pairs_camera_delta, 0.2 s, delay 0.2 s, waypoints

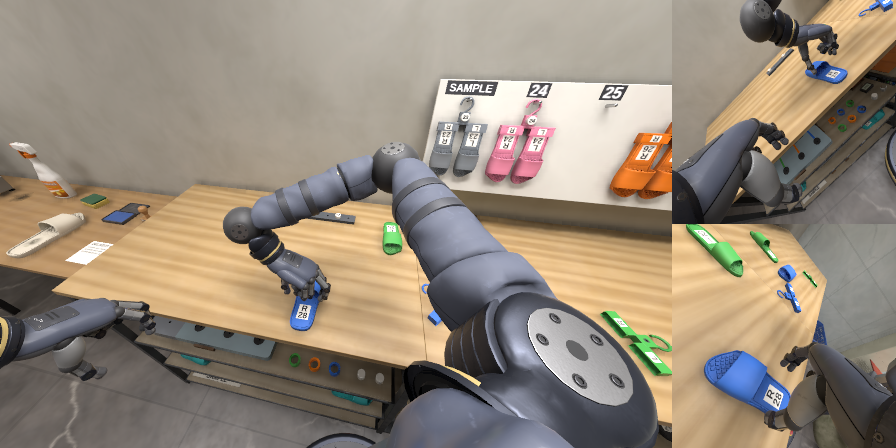R -77 165 546, -2 83 56, 99 9 -11, 69, tips 15 5 124, 23 89 126, 6 89 125, -10 40 66, -22 39 59. L -363 211 383, 0 77 64, -38 59 -71, 61, tips 15 -9 124, 24 -84 125, 6 -85 125, -10 -40 66, -22 -39 60. Base. Head -38 40. Camera 541, 0 -77 -64

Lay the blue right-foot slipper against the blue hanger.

R: position x=+0 y=+6 z=+5 rotation rx=+0.0 ry=+0.0 rz=+0.1 grip=-1 thumb thumb_x=+0 thumb_y=+0 thumb_z=+0 index index_x=+0 index_y=+0 index_z=+0 middle middle_x=+0 middle_y=+0 middle_z=+0 ring ring_x=+0 ring_y=+0 ring_z=+0 little little_x=+0 little_y=+0 little_z=+0 | L: position x=+0 y=+0 z=+0 rotation rx=+0.0 ry=-0.1 rz=+0.1 grip=+1 thumb thumb_x=+0 thumb_y=-1 thumb_z=+0 index index_x=+1 index_y=+1 index_z=+0 middle middle_x=+0 middle_y=-1 middle_z=+0 ring ring_x=+0 ring_y=+0 ring_z=+0 little little_x=+0 little_y=-1 little_z=+0 | base forward=+0 left=+0 turn_left=-0.1 | head pan=+0.8 tilt=+0.0
